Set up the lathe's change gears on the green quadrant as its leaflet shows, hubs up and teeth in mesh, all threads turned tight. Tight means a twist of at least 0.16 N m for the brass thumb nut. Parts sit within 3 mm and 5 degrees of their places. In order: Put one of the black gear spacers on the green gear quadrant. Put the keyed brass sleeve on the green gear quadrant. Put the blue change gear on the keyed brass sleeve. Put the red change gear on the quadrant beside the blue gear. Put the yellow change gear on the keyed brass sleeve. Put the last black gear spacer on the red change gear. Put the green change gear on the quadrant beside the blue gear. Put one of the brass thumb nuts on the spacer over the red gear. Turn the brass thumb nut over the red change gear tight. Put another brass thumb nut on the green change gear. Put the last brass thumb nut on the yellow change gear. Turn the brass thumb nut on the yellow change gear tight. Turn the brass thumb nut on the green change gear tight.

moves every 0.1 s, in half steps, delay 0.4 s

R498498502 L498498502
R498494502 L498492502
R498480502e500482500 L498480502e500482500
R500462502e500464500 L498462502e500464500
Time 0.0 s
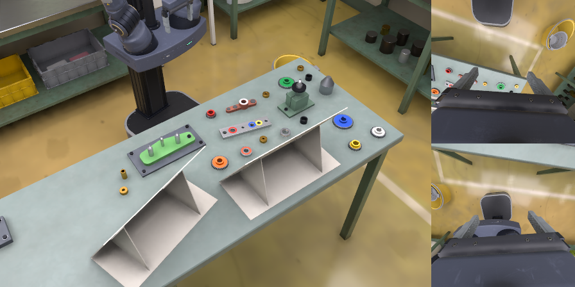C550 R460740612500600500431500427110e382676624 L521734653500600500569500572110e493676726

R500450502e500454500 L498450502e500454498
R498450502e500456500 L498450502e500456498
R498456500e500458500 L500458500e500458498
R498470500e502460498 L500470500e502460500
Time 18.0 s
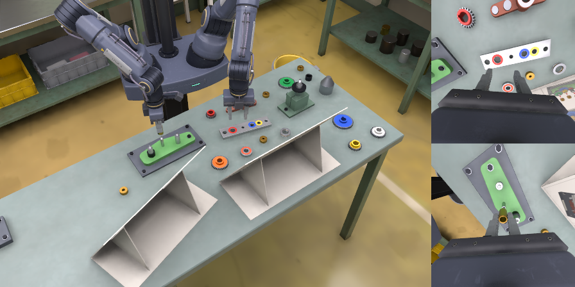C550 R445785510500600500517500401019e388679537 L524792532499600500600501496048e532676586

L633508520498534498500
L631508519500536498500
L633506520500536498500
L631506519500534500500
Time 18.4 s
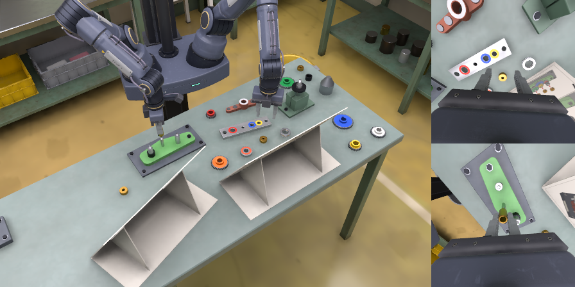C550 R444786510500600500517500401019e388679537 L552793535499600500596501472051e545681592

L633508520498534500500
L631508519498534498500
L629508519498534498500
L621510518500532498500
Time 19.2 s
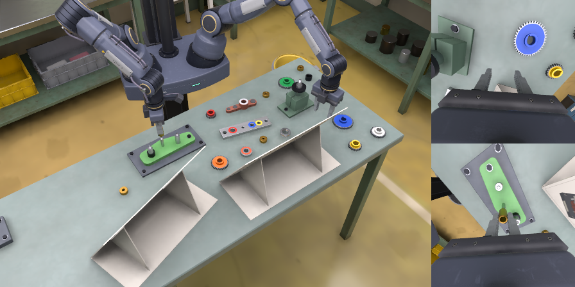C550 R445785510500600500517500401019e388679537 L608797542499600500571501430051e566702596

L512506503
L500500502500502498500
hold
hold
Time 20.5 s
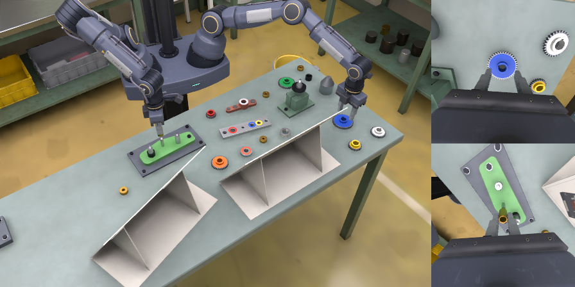C550 R444786510500600500517500401019e388680537 L625802544499600500558500418051e571715594

R498506502
R498508500
R498508500
R498508502
R498508502
R498510502
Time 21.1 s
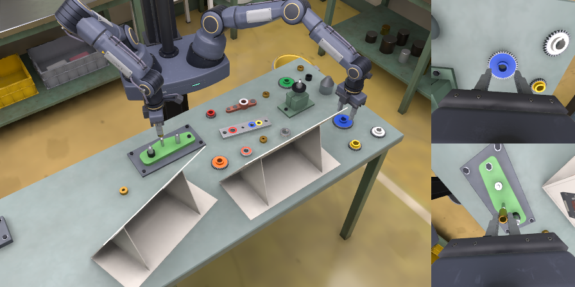C550 R444787510500600500517500401019e388680536 L625802544500600500558500418051e571715594

R498512502
R498512502
R498512502
R496512502
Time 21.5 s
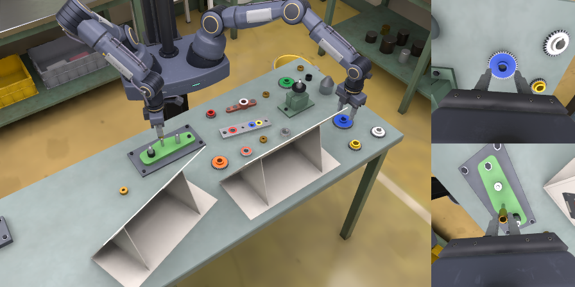C550 R444789510500600500517500401019e389681535 L625802544499600500558500418051e571715594

R496512502
R498508502
R498502502500500500500
hold
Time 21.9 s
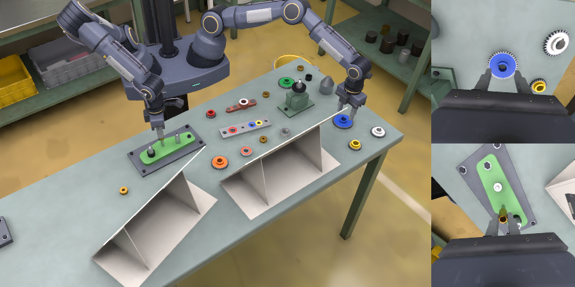C550 R444791510500600500517500401019e389682533 L625802544499600500558500418051e571715594

hold
R498506502
R498514502
R498522502
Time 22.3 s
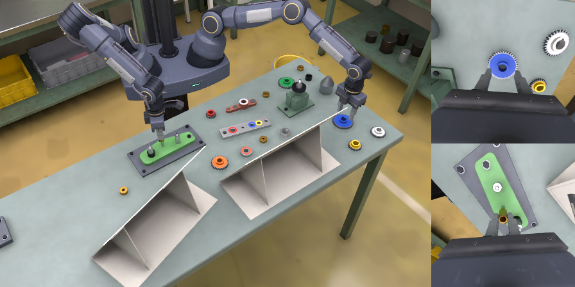C550 R444793510500600500517500401019e390682533 L625802544499600500558500418051e571715594

R498526502
R498524502
R498520502
R498512502
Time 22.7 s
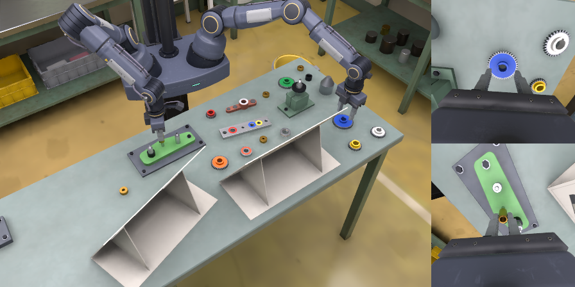C550 R444796510500600500517500401019e391684531 L625802544499600500558500418051e571715594

R498508502
hold
hold
hold
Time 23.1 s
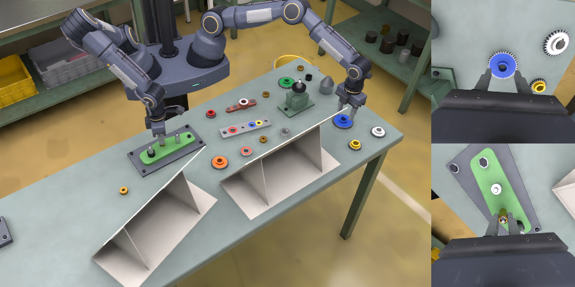C550 R444800510500600500517500401019e392686529 L625802544500600500558500418051e571715594

R498500502500500500516 L498510504
L495524506
L496532504
L498532502
L500522502
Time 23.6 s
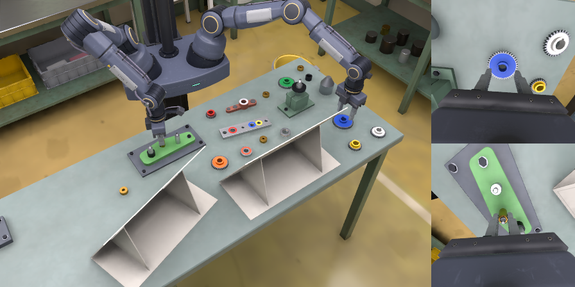C550 R444801510500600500517500401019e392686529 L625802544500600500558500418051e571715594

L498512502
L496504502
hold
hold
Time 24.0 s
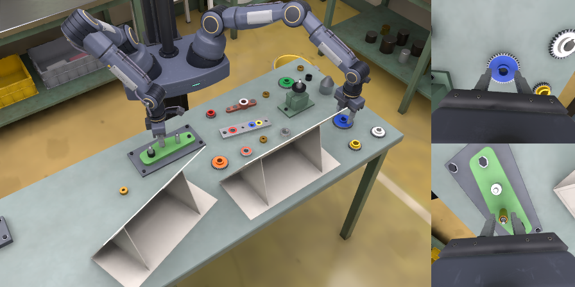C550 R444801510500600500517500401035e393686529 L624809544499600500558500418051e572718593

L498498502500500500460
L498498500500500500460
L498498500500500500460
hold
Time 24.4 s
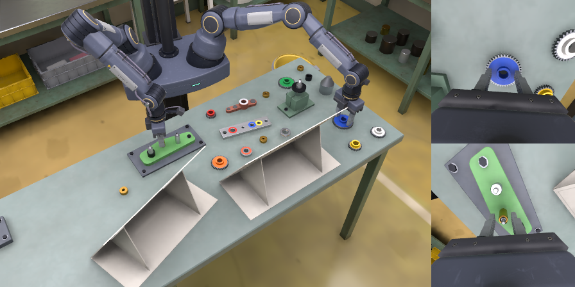C550 R444801510500600500517500401035e393686529 L624810545499600500558500418051e572718593

L498496502500500498460
L498496502500500498466
hold
hold
hold
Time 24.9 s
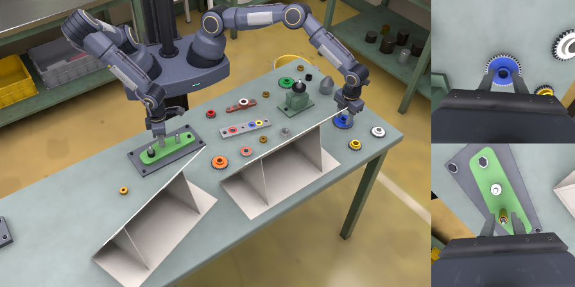C550 R444801510500600500517500401035e393686529 L624810544499600500558501418032e572719593

hold
hold
hold
L498496504
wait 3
R498482502 L498476500500496500500
R496464502500502500500 L496454500500492500500
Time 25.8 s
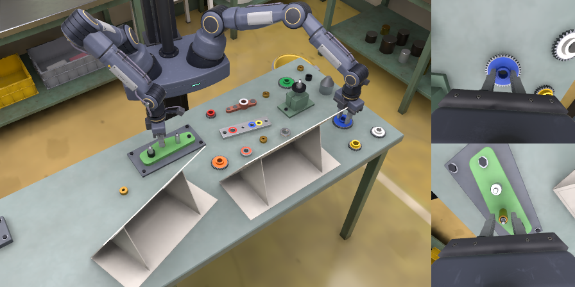C550 R444801510500600500517500401035e392686529 L624810545500600500558500418031e572718593

R488444503500516500500 L490426499498484500500
R476436502500534500506 L478406498500474500500
R445444502500562500500 L449398491500466500500
R417462504500584500512e456464560 L417408483500462500500
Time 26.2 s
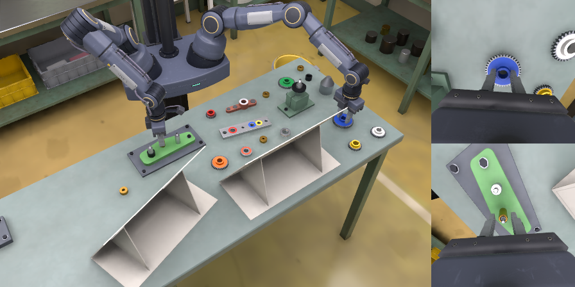C550 R444797510500600500516500401035e391684531 L624806545500600500560500420031e571716594

R399478504500596498500e456468560 L392434479500460500500
R397488504500598500503e464472557 L378464477500458500500
R397492504500600500500 L368484474500458500500
R397494504500598500500 L366494474500458502500e456454498
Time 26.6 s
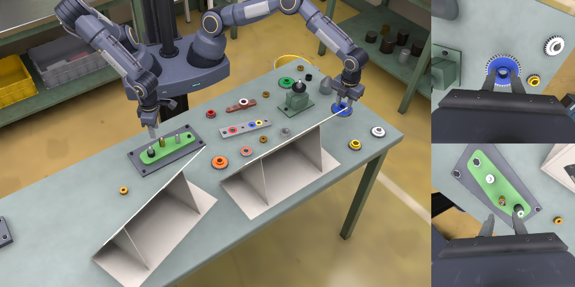C550 R434786510500600500475500403047e384676542 L615788543500600500577500436031e564700596

R395494503500598500500 L366494474500458502500
R399494504500596502500 L368496474500458502500
R407494505500590502500 L366496474500458500500
R419494504500578500500 L368496474502460500500
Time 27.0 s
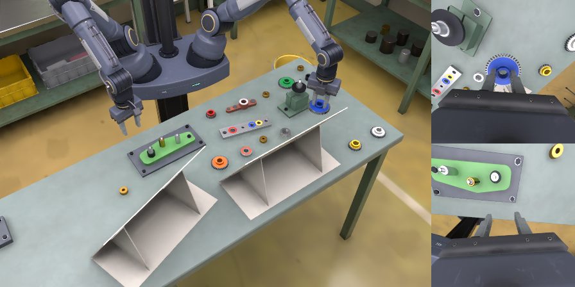C550 R413784511500600500417500444050e377671555 L588783538500600500592500462031e554686597

R439496504500556500500 L372494477502460500500
R457498504500538500500 L370496475500458502500
R478498502500522500500 L368496474500458502500
R492498501 L368496474500458502500
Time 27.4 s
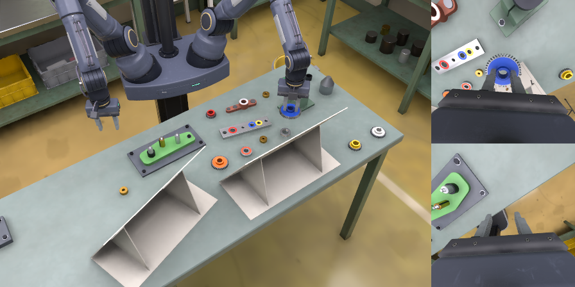C550 R393783511500600500400500505050e375668563 L560783532500600500600500491031e544679594

L368496474500458500500
L368496474500458500500
L366496474500458500500
L372496477498458500500
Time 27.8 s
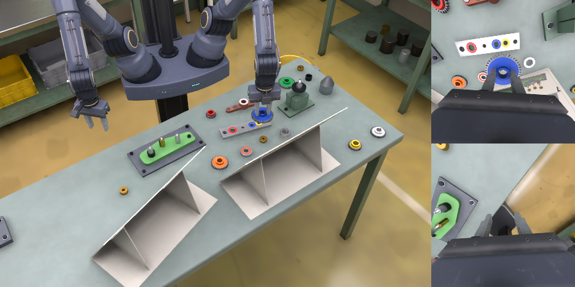C550 R388783512500600500403500524050e374668564 L533783527500600500598500521031e533675588

L370496475498458502500
L372496475500460502500
L370496475500458502500
L370496477500458500500
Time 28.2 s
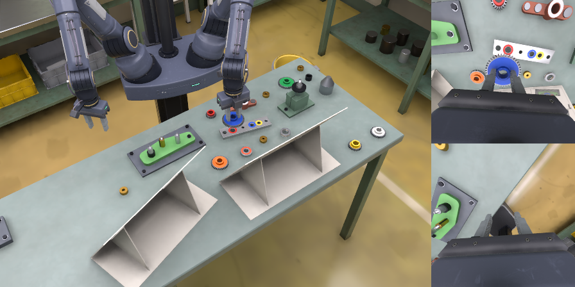C550 R388783512500600500403500524050e374668564 L505783521500600500587500549031e519674580

L370496477498458500500
L372496475498460500500e416522471
L382498478500462502500
L394500479500466502500
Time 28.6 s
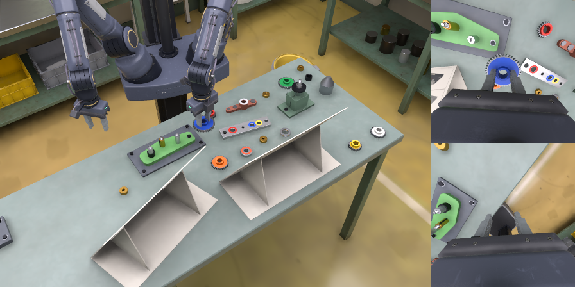C550 R388783512500600500403500524050e374668564 L478783516500600500569500573031e502676573

L415504483498472500500
L441508490498480500500
L470514497500488502500
L490518501
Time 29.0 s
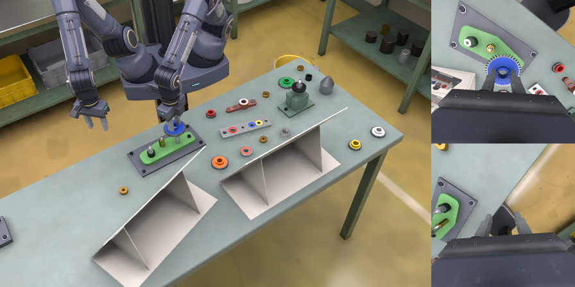C550 R387783512500600500403500524050e374668564 L452783511500600500546500589031e485681568

L502512502
L502506502
hold
hold
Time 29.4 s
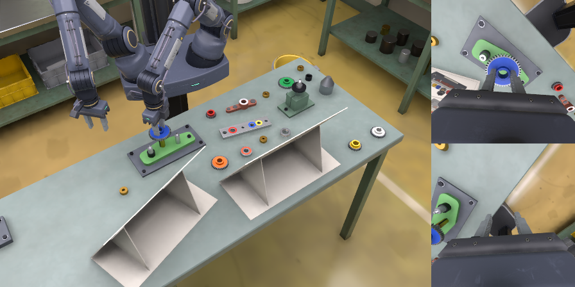C550 R388783512500600500403500524050e374668564 L444787510500600500537500593031e478685566

hold
hold
hold
R504498504 L506498505
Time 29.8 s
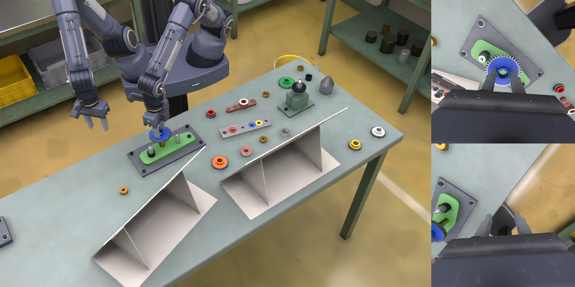C550 R387783512500600500403500524050e374668564 L444788509500600500537500593031e478685565

R506498505
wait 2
R500498502
hold
L500502502
L502510502
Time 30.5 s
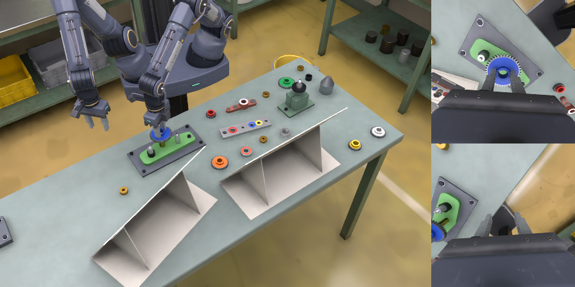C550 R388783512500600500403500524050e374667564 L445788510500600500537500593031e478685566

L502516502
L502516502
L500512502
L502508502
L502506502
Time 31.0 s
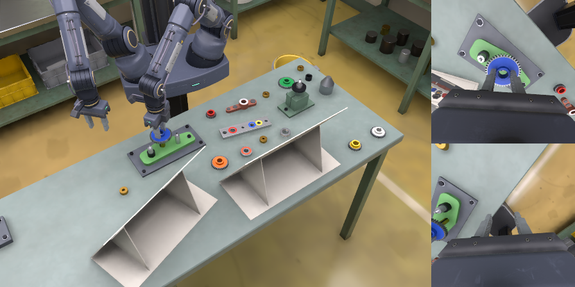C550 R388783512500600500403500524050e374667564 L445791510500600500537500593031e478686565

L502506504
L500506504
L502506502
L502502502
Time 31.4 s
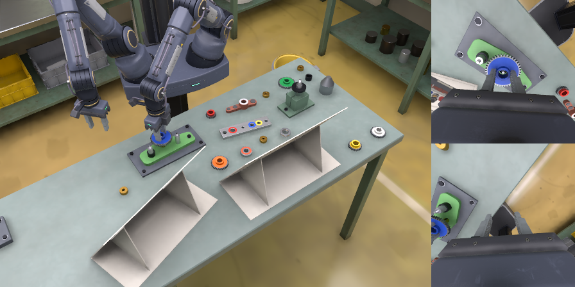C550 R388783512500600500403500524050e374667564 L445794510500600500537500593031e477688564

hold
hold
L500504502
L500514502
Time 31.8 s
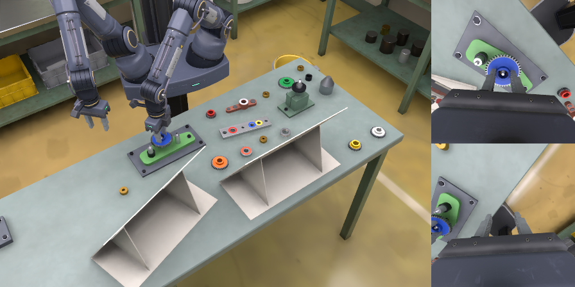C550 R388783512500600500403500524050e374667564 L445795510500600500537500593031e477688563

L502520502
L502522502
L502520504
L502518504
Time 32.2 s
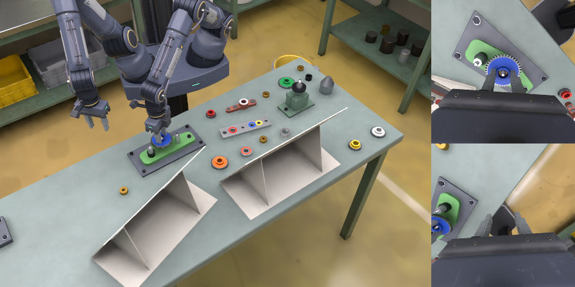C550 R388783512500600500403500524050e374667564 L445797510500600500537500593031e476689562

L502510502
L502504502
L502500502
hold
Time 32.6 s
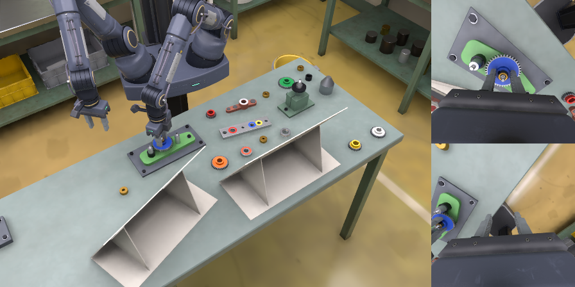C550 R388783512500600500403500524050e374667564 L445802510500600500537500593031e475692561

hold
L500498502498500500516
hold
hold
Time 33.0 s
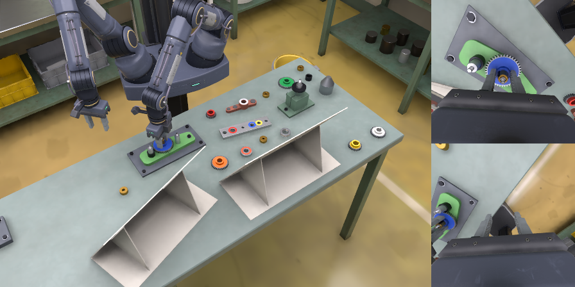C550 R388783512500600500403500524050e374667564 L445803510500600500537500593031e475692560

hold
L502496502
L502480504
L504458504
L510432505500492500500
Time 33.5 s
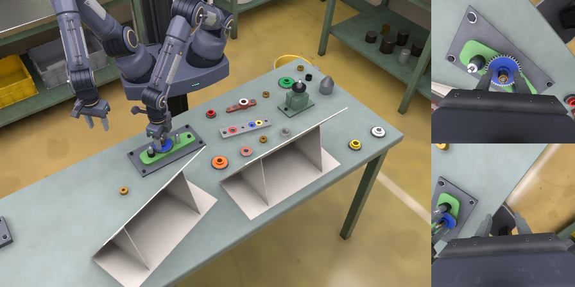C550 R388783512500600500403500524050e374667564 L445803510500600499537501593047e475692560

R504498504 L525420509502482500500
R519500510 L564432519500462500500
R538502518 L605454531500444500500
R563506531 L629476537500434500500
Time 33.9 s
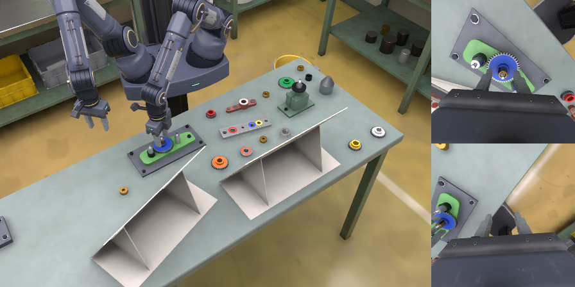C550 R388783512500600500403500524050e374667564 L445796510500600499535501594047e477688564

R584510541 L633488538502430500503
R602514549 L631494538502432498500e553474530
R613516554 L631496536500434498500
R617516556 L631496538500434500500
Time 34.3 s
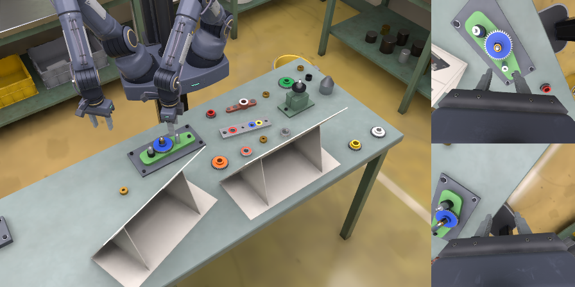C550 R395784515500600500403500524050e376667564 L464785515500600499500501600047e486677572

R621516557500500500500 L633496538500432500500
R621516557 L633494538500432500500
R621516555e576512449 L629494535500434498500
R621516557 L631496538502434498500
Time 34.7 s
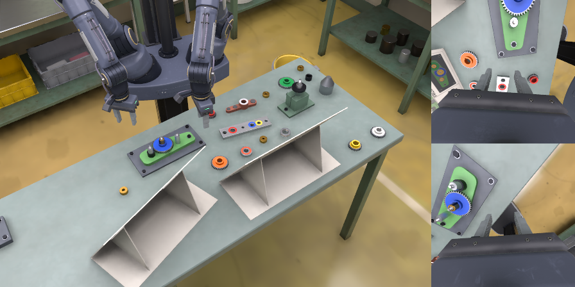C550 R418787525500600500403500524050e382668558 L491784522500600500453500588050e497672579

R619516556 L629496537502434500500
R621516557 L619496534500440500500
R619516556 L600496528500448498500
R617516554 L574496522500462498500
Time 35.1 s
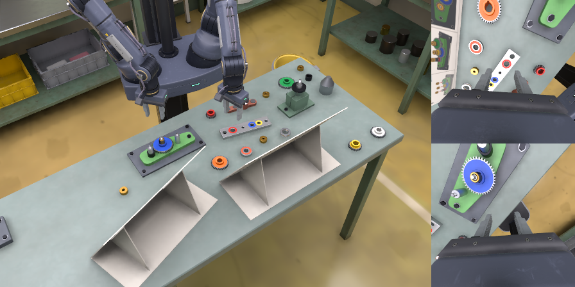C550 R443791536499600500403499524050e398670548 L519784529500600500417500555050e506670583

R613518552e602530500 L551496515500474498500
R606520549e594532504 L527498509500486500500
R590522543e582532508
R565524531e565528509
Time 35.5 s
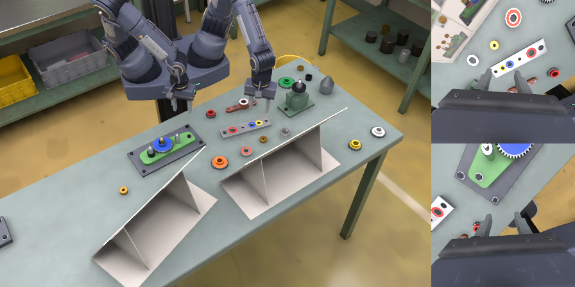C550 R469795547499600500403499524050e422674546 L541783534500600500402500520050e512670584

R540524520e546524505
R517514508
hold
R498498500
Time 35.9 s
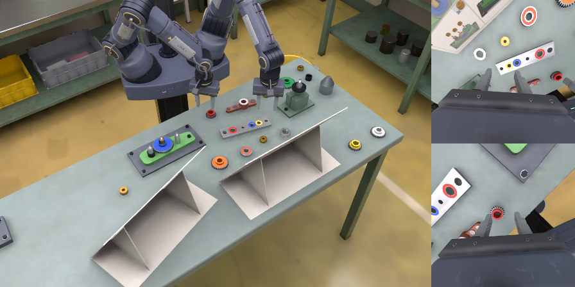C550 R488800556499600500403499524050e440681547 L545783535500600500401500514050e514671584

hold
hold
hold
L496498502
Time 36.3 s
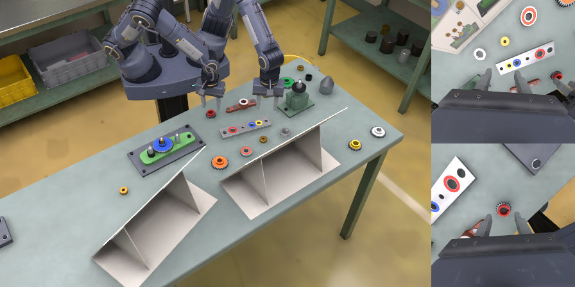C550 R491802557500600500403499524050e442682547 L544783535500600500401500514050e514671583

R494498499 L494498499
hold
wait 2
R496514502
R494526499
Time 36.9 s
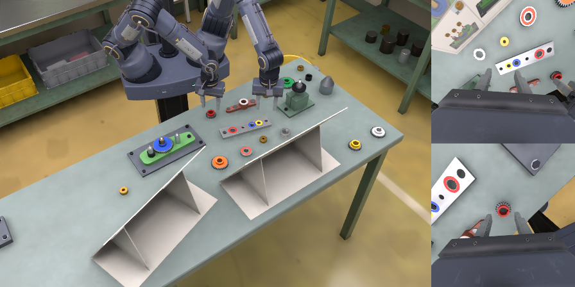C550 R490802557500600500403500524050e442682547 L544783535500600500401500514050e513671583

R494534499
R496532502
R498524502
R500514502
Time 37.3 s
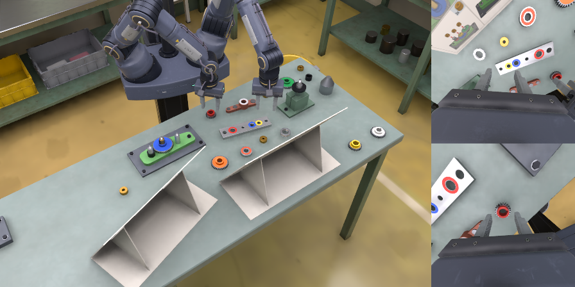C550 R490804557500600500403500524050e444683547 L544783535500600500401500514050e513671583

hold
hold
hold
R498498502500500500460
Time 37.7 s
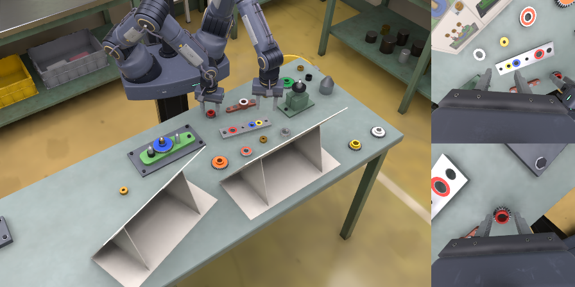C550 R490810557500600500403500524050e447686547 L544783535500600500401500514050e513671583

R498498502500500500460
R498500500500500500460
hold
R498500502500500500460
R498498502
hold
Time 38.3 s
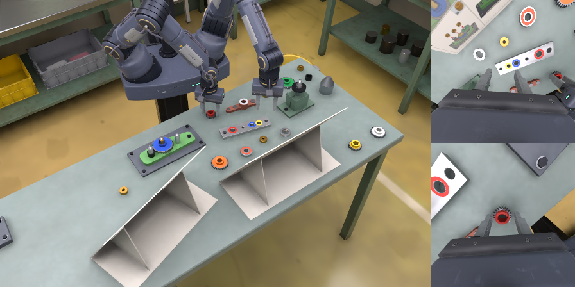C550 R490810557500600500403499524047e447686547 L544783535500600500401500514050e513671583

hold
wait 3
R498480500498496500500 L516500506
R494460495498490500500 L535502510
R486440482500476500500 L561502514
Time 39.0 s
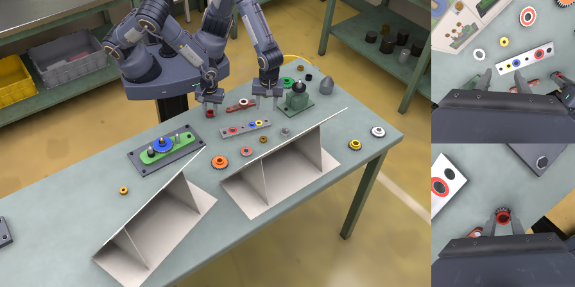C550 R490810557499600500403499524031e447686547 L544783535500600500401500514050e513671583

R474430463502464500500 L581504518
R457430433500452500500e400480456 L602506523
R443440412500444500500 L614508526
R436452399500442500500 L620508526
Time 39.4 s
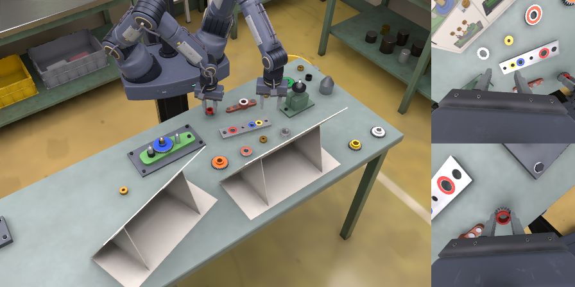C550 R488803555499600500401500515031e441682546 L551783536500600500401500514050e517672583

R436460399500442500500 L618508524
R432462395500440500500 L622508527
R434466399500442500500 L618508526
R439470407500448502500 L618508526498500498500
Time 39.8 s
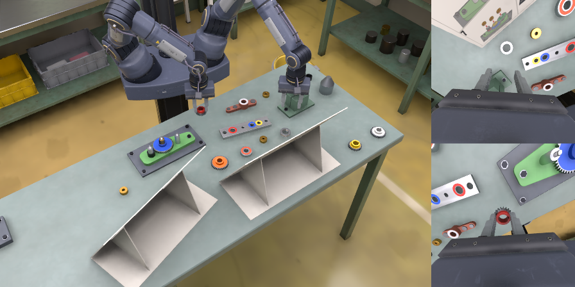C550 R478790538500600500402500478031e420679538 L574785541499600501401499514050e529677581

R448472422500454502500 L616508526
R462478442498464500500 L606508525
R472486459498476500500 L590506521
R484492478500488500500 L569504515
